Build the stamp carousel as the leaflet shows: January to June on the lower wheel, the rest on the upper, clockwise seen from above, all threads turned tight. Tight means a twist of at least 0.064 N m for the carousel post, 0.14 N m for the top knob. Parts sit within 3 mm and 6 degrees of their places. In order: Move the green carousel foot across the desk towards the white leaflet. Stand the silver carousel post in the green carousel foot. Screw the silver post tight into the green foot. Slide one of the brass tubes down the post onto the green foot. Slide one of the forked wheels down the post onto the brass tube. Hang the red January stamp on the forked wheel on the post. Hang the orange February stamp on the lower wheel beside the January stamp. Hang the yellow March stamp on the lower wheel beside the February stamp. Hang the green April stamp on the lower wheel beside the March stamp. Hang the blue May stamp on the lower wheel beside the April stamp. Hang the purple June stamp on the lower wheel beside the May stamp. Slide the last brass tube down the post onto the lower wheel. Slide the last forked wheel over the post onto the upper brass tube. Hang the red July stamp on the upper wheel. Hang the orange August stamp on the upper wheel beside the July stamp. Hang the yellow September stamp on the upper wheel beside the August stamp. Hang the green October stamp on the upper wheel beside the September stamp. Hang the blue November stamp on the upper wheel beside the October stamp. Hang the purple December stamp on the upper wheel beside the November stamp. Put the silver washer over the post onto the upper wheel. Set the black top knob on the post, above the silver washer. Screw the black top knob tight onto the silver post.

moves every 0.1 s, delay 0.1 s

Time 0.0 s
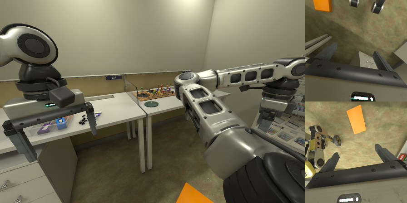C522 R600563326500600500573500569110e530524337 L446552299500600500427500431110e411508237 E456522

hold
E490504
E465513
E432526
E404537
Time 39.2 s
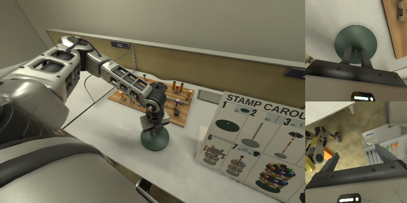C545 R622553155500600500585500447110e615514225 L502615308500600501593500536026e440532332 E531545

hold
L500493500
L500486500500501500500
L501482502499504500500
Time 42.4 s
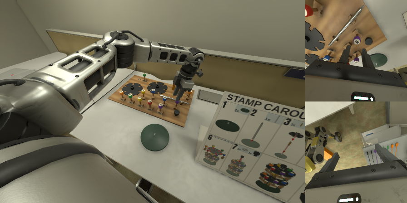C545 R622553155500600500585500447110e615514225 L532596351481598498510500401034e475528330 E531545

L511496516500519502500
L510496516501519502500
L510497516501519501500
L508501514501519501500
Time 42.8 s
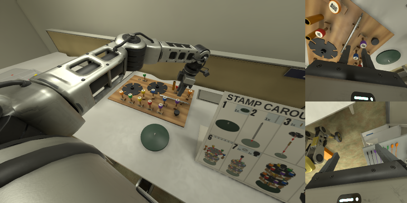C545 R622553155500600500585500447110e615514225 L537594358479598504482500402034e483529327 E531545

L505508512501518502500
L499522510501514502500
L495533507501510501500
L494530505500505500500
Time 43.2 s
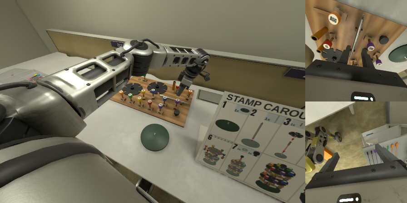C544 R622553155500600500585500447110e615514225 L538601363478597510459500409034e488532325 E531545

L496519503500502500500
L498508501
hold
hold
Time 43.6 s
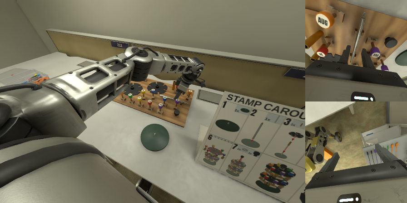C545 R622553155500600500585500447110e615514225 L537608364478597511456500410034e487537325 E531545

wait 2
L499501501
L497503502
L496507503
L495512503
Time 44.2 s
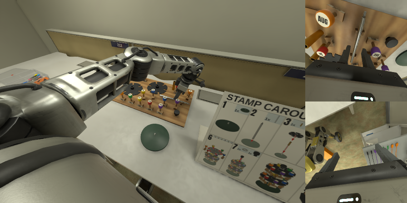C544 R622553155500600500585500447110e615514225 L536608365478597511456500410034e487537325 E531545

L495517503
L495520503
L497516502
L498510501
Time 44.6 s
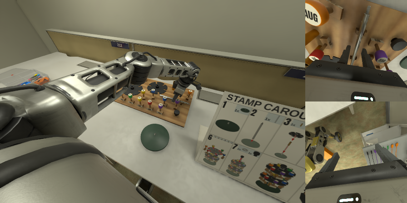C545 R622553155500600500585500447110e615514225 L534615366478597511456500410034e487541325 E531545

L499504500
hold
hold
L500500500500499500466
